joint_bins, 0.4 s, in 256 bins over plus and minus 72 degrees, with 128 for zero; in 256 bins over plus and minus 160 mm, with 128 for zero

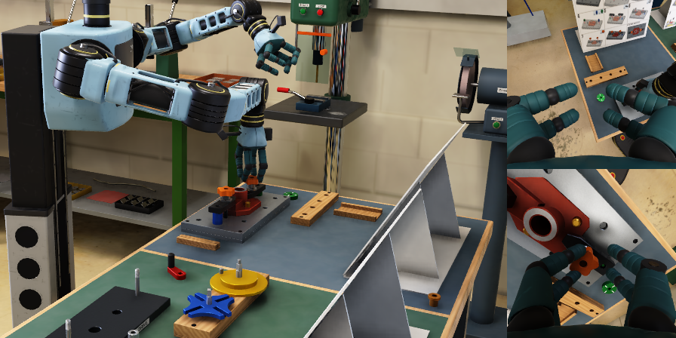R joints 76 5 -89 84 -103 88 149, 423 67 88, 0 1 -100, -35 94 1, 26, tips 20 -14 127, 19 28 131, -19 28 131, -19 -22 130. L joints 68 79 -49 119 -83 61 -92, 508 241 331, 56 -49 -67, -65 -76 0, 29, tips 19 23 109, 19 -23 109, -19 -23 109, -19 22 109. Torso joints 780. Base. Camera 509 -1756 655, -4 96 -29, 100 5 3

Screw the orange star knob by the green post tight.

128 127 128 128 128 128 129 142 126 119 127 128 128 128 128 128 128 128 123 128 128 130 128 128 129 127 127 66 128 128 128 128 128 128 128 128 128 128 128 128 128 128 128 128
